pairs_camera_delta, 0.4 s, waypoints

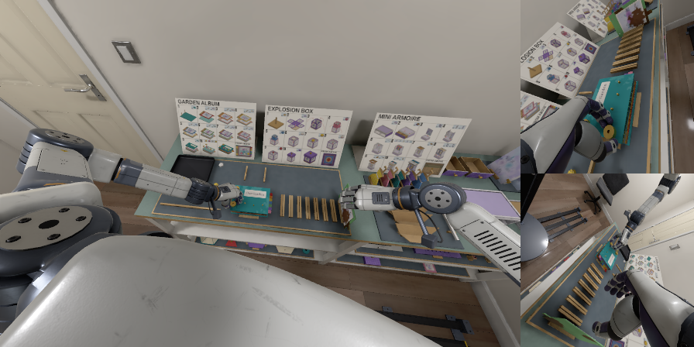R 326 110 594, 6 25 97, -99 -8 8, 60, tips 15 9 125, 21 84 125, 4 84 125, -12 85 122, -27 87 109. L -119 134 767, -1 58 82, -83 45 -33, 27, tips 15 -25 124, 23 -67 124, 6 -67 125, -10 -42 56, -22 -42 51. Base. Head 21 55. Camera 771, 0 -58 -82

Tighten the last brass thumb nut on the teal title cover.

R: position x=+0 y=+0 z=+0 grip=-1 thumb thumb_x=+0 thumb_y=+0 thumb_z=+0 index index_x=+0 index_y=+0 index_z=+0 middle middle_x=+0 middle_y=+0 middle_z=+0 ring ring_x=+0 ring_y=+0 ring_z=+0 little little_x=+0 little_y=+0 little_z=+0 | L: position x=+0 y=-2 z=+0 rotation rx=+0.7 ry=-30.4 rz=-43.6 grip=+4 thumb thumb_x=+0 thumb_y=+1 thumb_z=+0 index index_x=+0 index_y=-2 index_z=+0 middle middle_x=+0 middle_y=-2 middle_z=+0 ring ring_x=+0 ring_y=+1 ring_z=+6 little little_x=+0 little_y=+2 little_z=+5 | base forward=+0 left=+0 turn_left=+0.0 | head pan=-0.1 tilt=+0.0
